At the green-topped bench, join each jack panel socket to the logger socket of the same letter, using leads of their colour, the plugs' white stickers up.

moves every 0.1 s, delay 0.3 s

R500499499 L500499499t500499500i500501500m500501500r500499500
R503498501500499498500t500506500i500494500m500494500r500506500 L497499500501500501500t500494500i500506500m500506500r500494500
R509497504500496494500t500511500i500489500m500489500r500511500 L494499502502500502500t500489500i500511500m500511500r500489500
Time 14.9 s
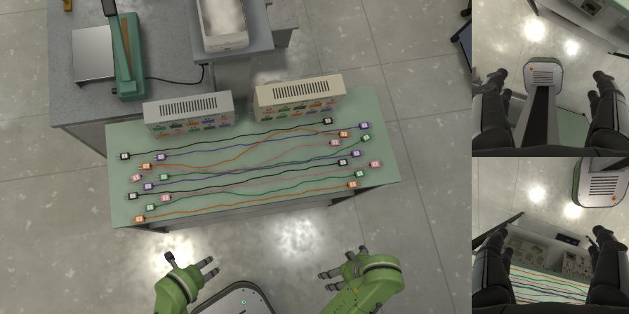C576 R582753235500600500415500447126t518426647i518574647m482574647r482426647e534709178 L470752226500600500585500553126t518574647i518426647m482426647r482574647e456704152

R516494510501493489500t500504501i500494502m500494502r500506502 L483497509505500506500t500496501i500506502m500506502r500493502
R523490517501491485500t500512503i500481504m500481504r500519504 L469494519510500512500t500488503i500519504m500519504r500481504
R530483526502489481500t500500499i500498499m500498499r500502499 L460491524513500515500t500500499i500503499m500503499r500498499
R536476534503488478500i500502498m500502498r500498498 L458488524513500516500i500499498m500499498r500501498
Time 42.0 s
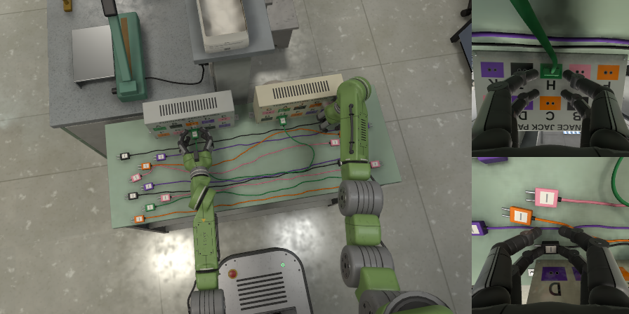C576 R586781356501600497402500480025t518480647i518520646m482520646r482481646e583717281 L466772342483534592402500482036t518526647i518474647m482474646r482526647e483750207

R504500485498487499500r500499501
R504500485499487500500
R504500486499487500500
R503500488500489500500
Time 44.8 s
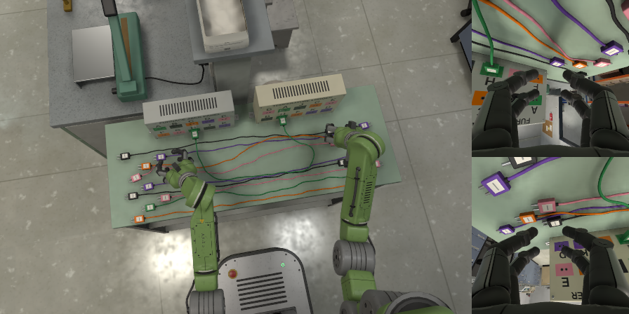C576 R589767344503587550400500506037t518474647i518526647m482526646r482474646e583739241 L446766316451568554426500432036t518526647i518474647m482474646r482526647e483743208

R497499497504518498500 L483499486500487500500
R497500497504518498500 L482499486500487500500
R496500497504518498500 L482500486500487500500
R496499497504518497500 L483500486500487500500
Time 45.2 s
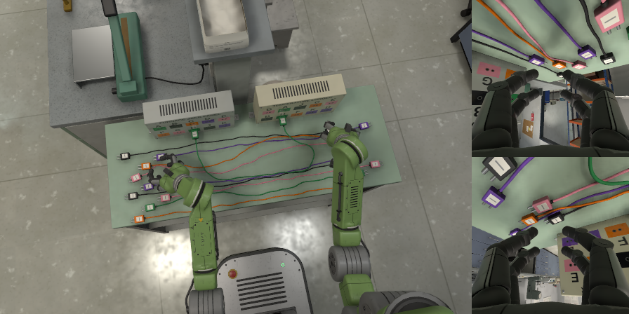C576 R588767344519583553406500533037t518474647i518526647m482526646r482474646e580741238 L439766310441568543441500419036t518526647i518474647m482474646r482526647e483742209

R496499498504519497500 L483499486500487501500
R496499498504519497500 L483499486500487501500
R496499498504518497500 L483500486500487500500
R496499498504518496500 L483500486500487500500
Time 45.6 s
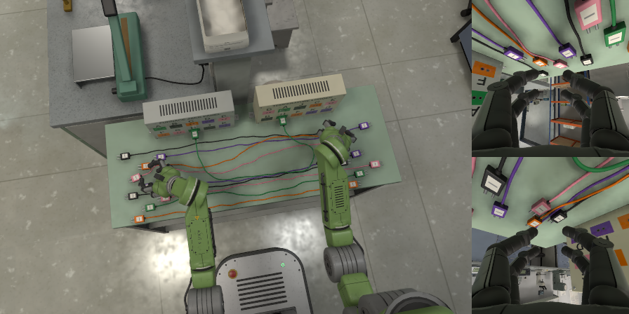C576 R587767343536579551418500557037t518474647i518526647m482526646r482474646e577741239 L431766304434568531458501409036t518526647i518474647m482474646r482526647e482742210

R495499500503518496500 L483499486500487500500
R495500504502518496500 L484499487500487500500
R495502509502518497500 L487502488499487500500
R495506512502518497500 L490504489499487500500
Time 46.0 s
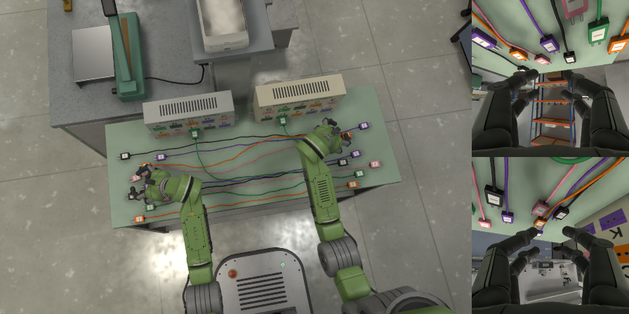C576 R586766342553573543437500578037t518474647i518526647m482526646r482474646e573739243 L423766298429568518476501403036t518526647i518474647m482474646r482526647e481741213

R496509513501518498500 L494508492500488500500
R497510513501517499500 L496511494500489500500
R498509509501512500500 L498510496500491500500
R499506504500507501500 L500506497500494500500
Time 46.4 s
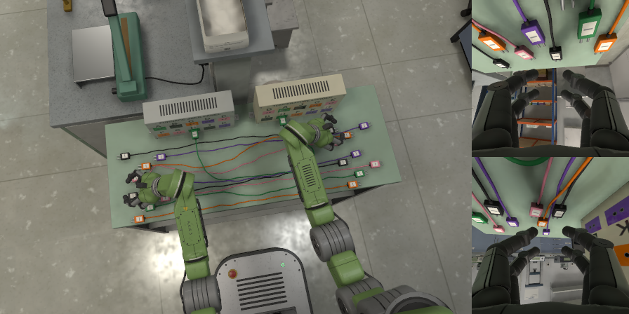C576 R584768346567569528461500592037t518474647i518526647m482526646r482474646e567734255 L417767293427568503496500400036t518526647i518474647m482474646r482526647e479740217

R500502501500503501500 L501502498
hold
hold
R500499499500500500500
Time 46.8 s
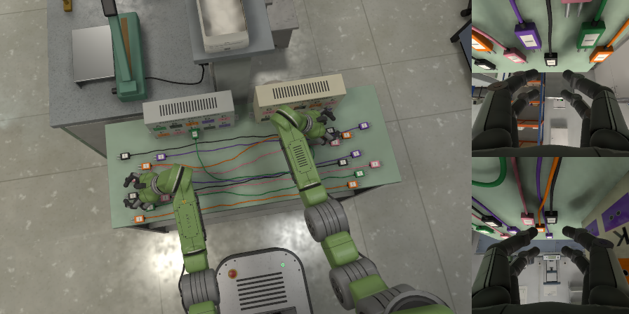C576 R583772350572568515479500598037t518474647i518526647m482526646r482474646e563728267 L416772291427568493509500400036t518526647i518474647m482474646r482526647e478740220

R500500499
hold
hold
hold
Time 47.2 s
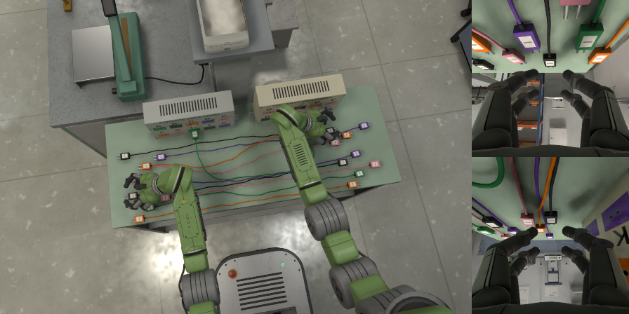C576 R583772350572568515480500598037t518474647i518526647m482526646r482474646e563727267 L416772291427568493510500400036t518526647i518474647m482474646r482526647e478740220

R501499499
hold
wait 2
R505507501500499500500 L497508499500499500500
R509515502501498500500 L494516499
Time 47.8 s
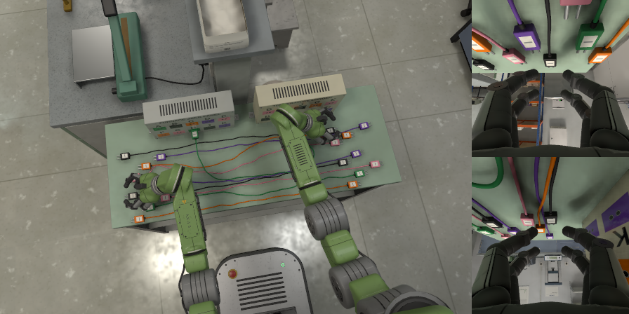C576 R583772350572568515480500598037t518474647i518526647m482526646r482474646e563727267 L416772291427568493509500400036t518526647i518474647m482474646r482526647e478740220

R508518501 L495518499500499500500
R504516499500499500500 L498516499
R502509499 L499509499
L500503499
